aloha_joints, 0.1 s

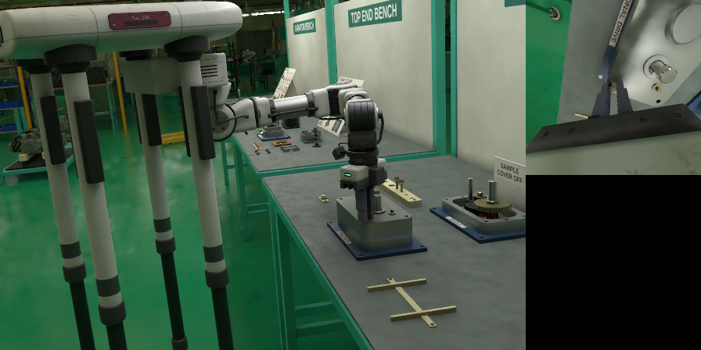R joints 19 93 89 113 87 90 129, 358 -443 914, 0 0 -100, 99 17 0, 12. Torso joints 638. Base. Camera -461 -1304 1309, 53 82 -23, 83 -56 -9
[0.325, 1.617, 1.551, 1.967, 1.524, 1.568, 2.251, 0.11, 0.638, 0.000, 0.000, 0.000]

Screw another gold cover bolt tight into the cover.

[0.326, 1.612, 1.546, 1.969, 1.526, 1.574, 2.553, 0.00, 0.636, 0.000, 0.000, 0.000]
